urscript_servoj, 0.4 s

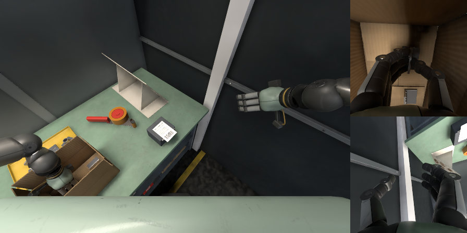R joints 20 78 -8 138 -70 -17 27, 495 -294 329, 61 24 -75, -33 94 4, 59, tips 0 -40 145, 23 37 146, 0 37 146, -23 38 146. L joints 29 87 -71 116 -67 -23 -10, 227 488 38, -19 15 -97, 61 79 0, 0, tips 0 12 144, 23 -4 146, 0 -5 145, -23 -6 146. Torso joints 831. Base. Head 0 55. Camera 125 0 746, 57 0 -82, 0 -100 0
servoj([0.3564, 1.3632, -0.1409, 2.4020, -1.2154, -0.2957, 0.4691]) # right
rq_move(136) # right
set_thumb([0.000, -0.040, 0.145]) # right
set_index([0.023, 0.037, 0.146]) # right
set_middle([0.000, 0.037, 0.146]) # right
set_ring([-0.023, 0.038, 0.146]) # right
servoj([0.5077, 1.5099, -1.2373, 2.0272, -1.1715, -0.4029, -0.1739]) # left
rq_move(255) # left
set_thumb([0.000, 0.012, 0.144]) # left
set_index([0.023, -0.004, 0.146]) # left
set_middle([0.000, -0.005, 0.145]) # left
set_ring([-0.023, -0.006, 0.146]) # left
set_torso([0.831])
set_base([0.000, 0.000, 0.0000])
set_head([0.0003, 0.9610])

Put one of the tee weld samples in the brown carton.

set_index([0.023, 0.038, 0.146]) # right
set_ring([-0.023, 0.038, 0.147]) # right
servoj([0.5057, 1.5109, -1.2388, 2.0271, -1.1652, -0.4047, -0.1761]) # left
rq_move(237) # left
set_thumb([0.000, 0.018, 0.143]) # left
set_index([0.023, -0.012, 0.146]) # left
set_middle([0.000, -0.012, 0.146]) # left
set_ring([-0.023, -0.012, 0.145]) # left
set_base([0.000, 0.000, 0.0003])
